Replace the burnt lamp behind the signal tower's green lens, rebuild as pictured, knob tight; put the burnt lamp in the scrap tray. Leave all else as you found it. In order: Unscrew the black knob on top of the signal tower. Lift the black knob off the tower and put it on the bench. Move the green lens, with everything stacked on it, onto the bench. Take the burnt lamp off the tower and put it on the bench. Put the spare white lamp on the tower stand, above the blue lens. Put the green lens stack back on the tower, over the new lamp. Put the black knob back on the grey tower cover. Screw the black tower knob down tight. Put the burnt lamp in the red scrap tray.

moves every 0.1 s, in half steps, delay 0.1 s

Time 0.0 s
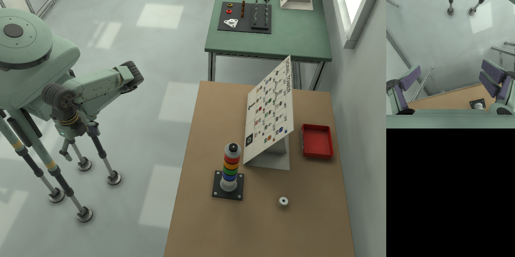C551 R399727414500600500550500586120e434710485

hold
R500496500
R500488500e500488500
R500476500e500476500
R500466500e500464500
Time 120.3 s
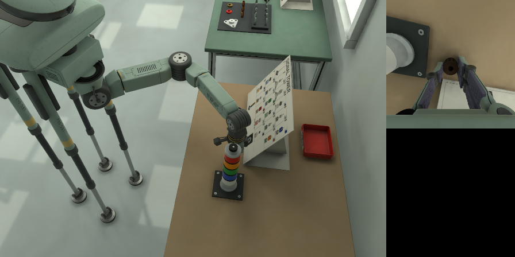C551 R537781433500600500496500600030e485718507

R500500500500500500493
R500500500500500500504
hold
hold
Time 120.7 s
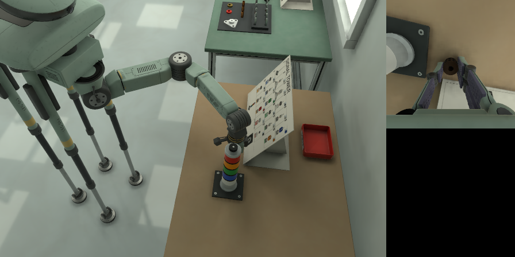C551 R537781433500600500496500600030e485718507

R500480500
R501454502
R502422506
R503402512
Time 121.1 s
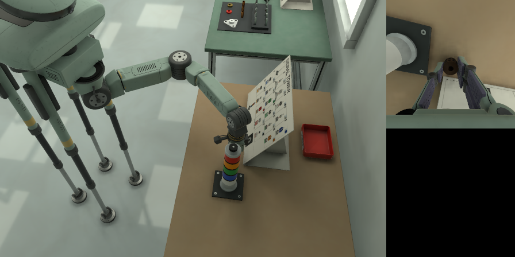C551 R537776433500600500496500600030e485715507

R505390517
R506390524
R507390527
R508390529
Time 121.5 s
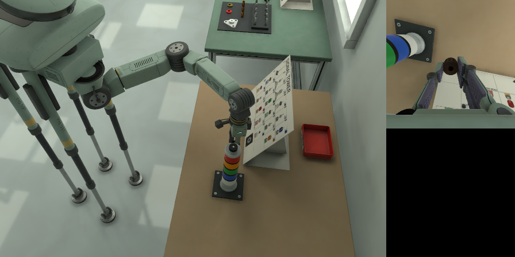C551 R538755436500600500496500600030e483705508

R508390529
R510388528
R510388528
R507394527
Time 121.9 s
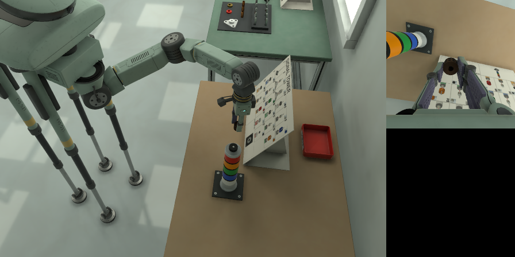C551 R540731442500600500496500600030e481693507

R507398527
R508412523
R505434515
R504460509
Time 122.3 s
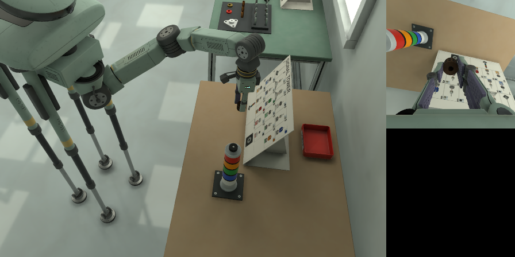C551 R541710448500600499496500600030e478683503

R502482506
hold
hold
hold
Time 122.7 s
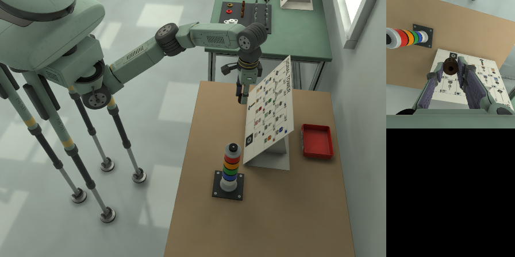C551 R542705449500600500496500600030e478681501

B502501500
B509504500
B520509500
B532515500
B543520500
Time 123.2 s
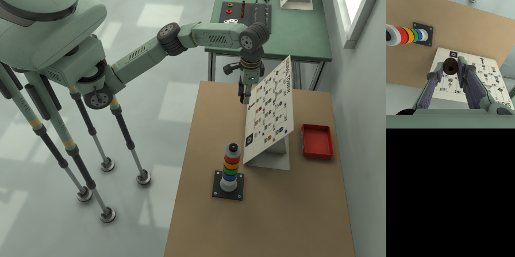C551 R545704449500600500496500600030e481681501

B550523500
B556526500
B560528500
B563529500
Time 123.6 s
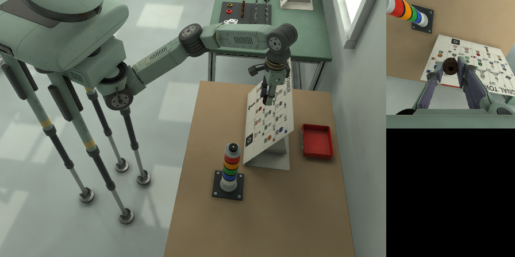C551 R567705447500600500496500600030e503681499

B563529500
B560528500
B555526500
B548522500
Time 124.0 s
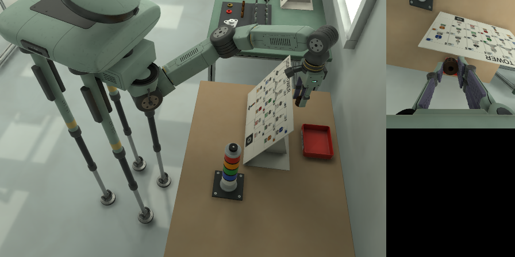C551 R596705444500600500496500600030e532681496

B541519500
B531514500
B520510500
B509504500
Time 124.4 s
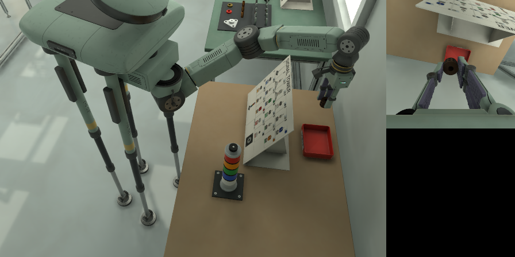C551 R615705442499600500496500600030e551681494

hold
hold
hold
hold
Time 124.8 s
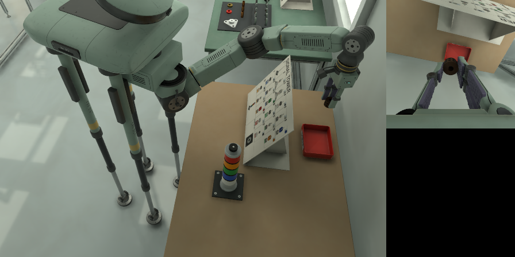C551 R617705442500600500496500600030e553681494

hold
hold
R506518504
R512542508
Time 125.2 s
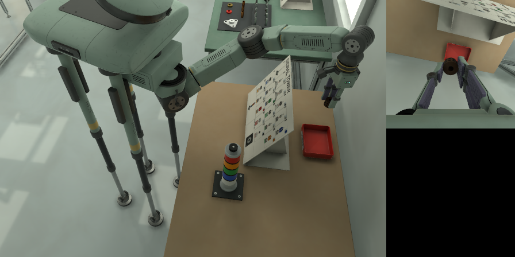C551 R617705442500600500496500600030e553681494

R521572513
R527592517
R530602520
R531606521
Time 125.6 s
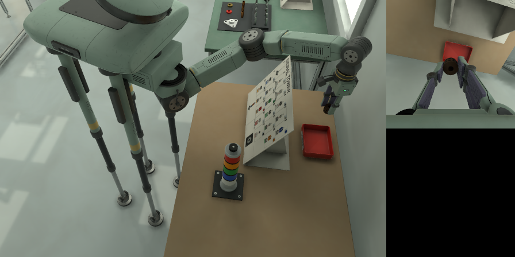C551 R621718444500600500496500600030e555687497

R531606521
R530604520
R529598518
R524584516
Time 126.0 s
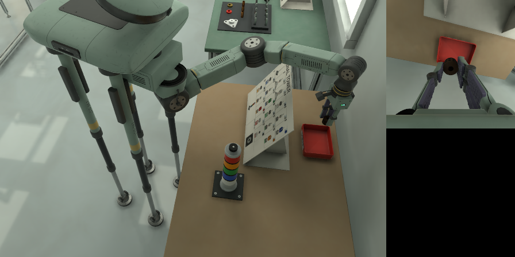C551 R628740449499600500496500600030e558699501

R516562513
R512540508
R506518504
hold
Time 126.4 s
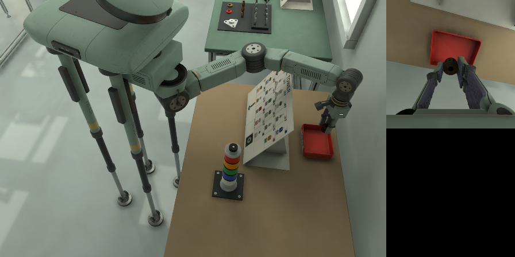C551 R632754451500600500496500600030e559706502

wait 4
R500498500
hold
hold
hold
Re499486498
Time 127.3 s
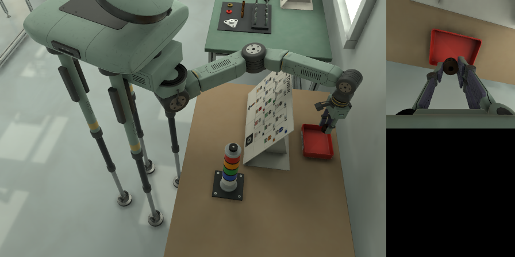C551 R632755451500600500496500600030e559706502

Re493460499
Re489440494
R500498500e487434490
Re487438484
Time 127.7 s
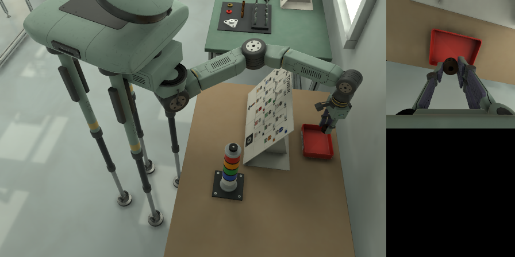C551 R632755451500600500496500600030e557699501

Re487438480
Re487442475
Re488446472
Re488450468
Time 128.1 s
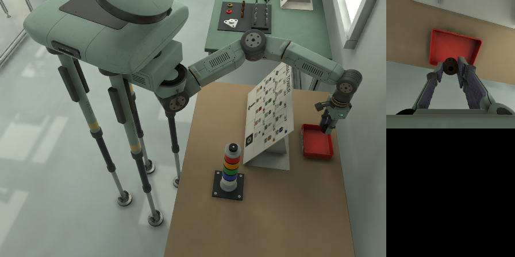C551 R632755451500600500496500600030e555686497

Re487452464
Re487456460
Re491468469
hold
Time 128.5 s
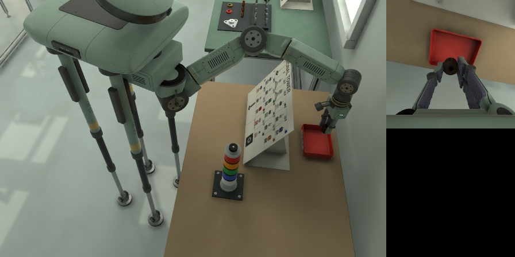C551 R632755451500600500496500600030e552676490

hold
hold
R500518500
R500540500e510528518
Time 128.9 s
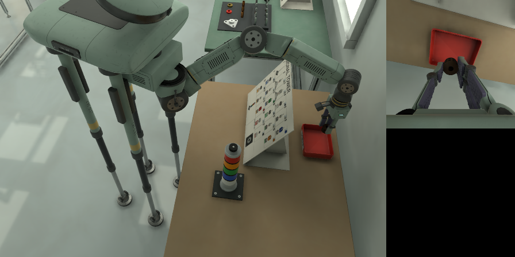C551 R632755451500600500496500600030e552674488

R500568500e516552532
R500584500e520568537
R500584500e520572535
R500570500499500498500e515566530
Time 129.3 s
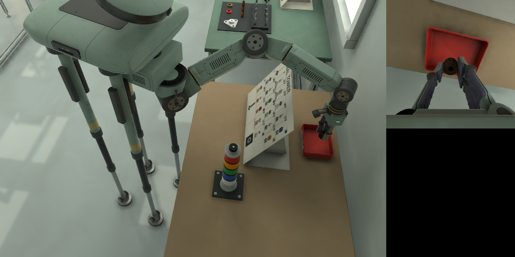C551 R632767451499600500496500600030e555684493

R500552500e510550522
R500536500e506532513
R500516500e502514506
hold
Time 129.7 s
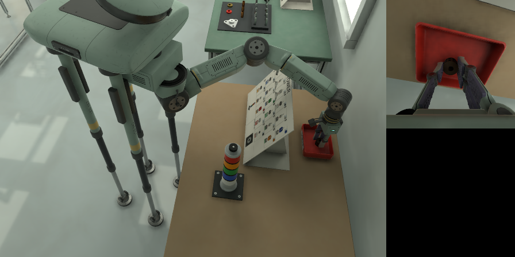C551 R632779451500600500496500600030e558695498

hold
hold
R500502500
R500502500500500500513
R500502500
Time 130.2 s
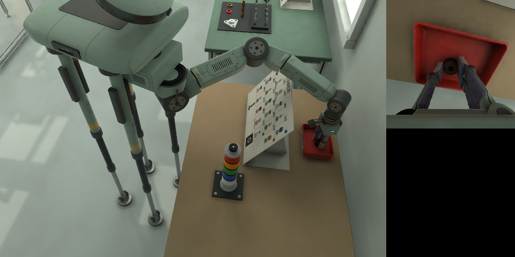C551 R632780451500600500496500600030e558696498

hold
hold
hold
hold
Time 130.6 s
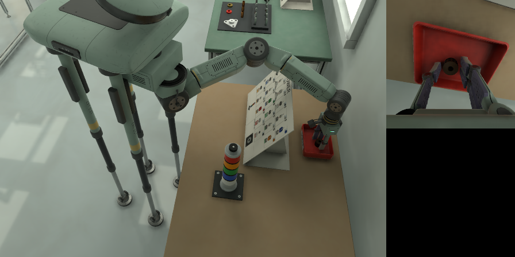C551 R632780451500600500496500600043e558696498

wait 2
R500484500
R500462500
R500430500
R500410500500500500532e490470502
R500394500e491480508
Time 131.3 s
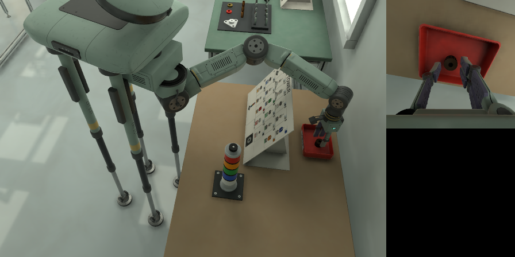C551 R632773451500600500496500600043e557692498

R500396500e495488504
R500404500e499490498
R500418500e497486493
R501442502e500488491
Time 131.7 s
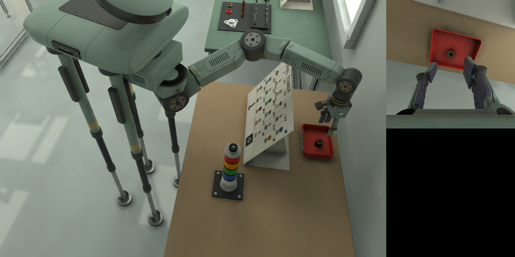C551 R632749451501600499496501600068e555687499

R500464500e502498495
R500484500
hold
hold
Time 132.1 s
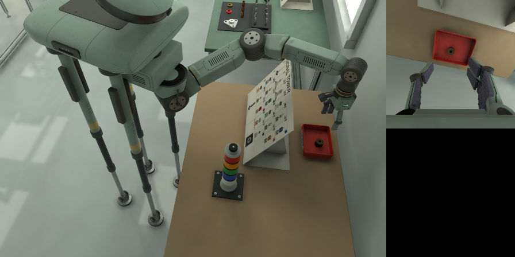C551 R632742451500600499496501600075e555687498

hold
hold
R500502500
hold
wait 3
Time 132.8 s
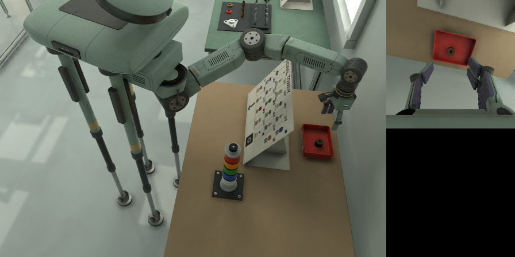C551 R632743451500600500496500600075e555687498

hold
hold
hold
hold
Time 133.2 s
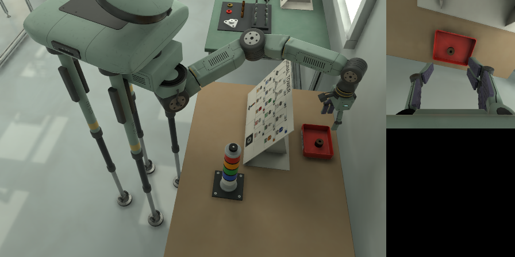C551 R632743451500600500496500600075e555687498

hold
hold
hold
hold
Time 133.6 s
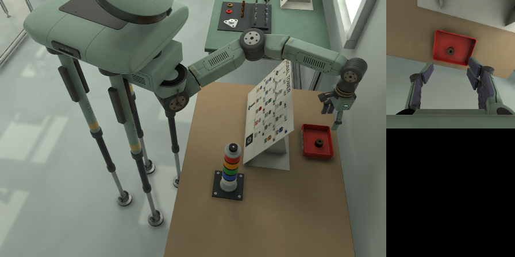C551 R632743451500600500496500600075e555687498

done
